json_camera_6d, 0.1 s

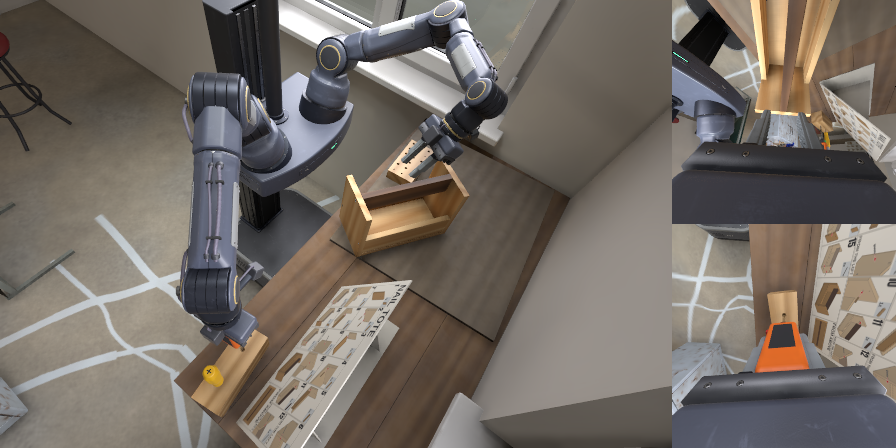R -207 217 733, -9 53 84, 87 46 -19, 42. L 187 -145 913, -62 56 55, 32 82 -47, 38. Base. Camera 970, 9 -53 -84
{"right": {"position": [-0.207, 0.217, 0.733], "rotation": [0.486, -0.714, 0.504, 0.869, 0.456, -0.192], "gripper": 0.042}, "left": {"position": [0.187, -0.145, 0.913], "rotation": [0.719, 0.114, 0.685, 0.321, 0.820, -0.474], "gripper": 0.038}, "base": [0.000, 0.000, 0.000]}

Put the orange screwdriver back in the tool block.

{"right": {"position": [-0.207, 0.219, 0.736], "rotation": [0.486, -0.714, 0.504, 0.869, 0.456, -0.193], "gripper": 0.032}, "left": {"position": [0.187, -0.145, 0.913], "rotation": [0.719, 0.114, 0.685, 0.321, 0.820, -0.474], "gripper": 0.038}, "base": [0.000, 0.000, 0.000]}
